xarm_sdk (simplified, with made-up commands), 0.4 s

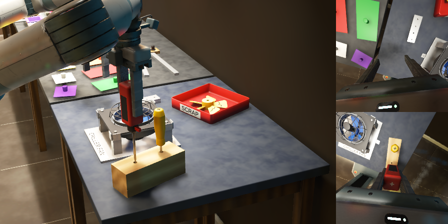R 459 -258 226, 0 0 -100, 29 -96 0, 42. L 495 300 128, 0 -1 -100, 45 -89 1, 92. Base. Camera 135 -1433 777, 30 85 -42, 94 -35 -3
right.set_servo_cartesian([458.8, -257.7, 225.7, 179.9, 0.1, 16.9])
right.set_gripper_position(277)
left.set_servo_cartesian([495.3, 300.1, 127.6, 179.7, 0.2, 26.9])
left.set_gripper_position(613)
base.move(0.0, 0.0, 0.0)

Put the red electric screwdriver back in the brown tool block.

right.set_servo_cartesian([459.2, -258.1, 218.2, 179.8, 0.1, 16.9])
right.set_gripper_position(208)
left.set_servo_cartesian([495.4, 300.0, 127.5, 179.6, 0.2, 26.9])
base.move(0.0, -0.1, 0.0)
